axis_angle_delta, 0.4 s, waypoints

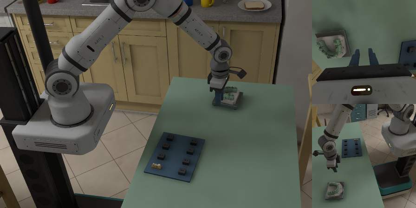R 596 217 88, 1 1 -100, -22 -98 -1, 26. Base. Camera 657 -979 968, -21 77 -60, 98 21 -8

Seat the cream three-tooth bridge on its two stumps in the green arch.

position: -7.7 -12.6 0.0; rotation: -0.22 0.17 0.96 1.5
base: 0.0 0.0 0.0
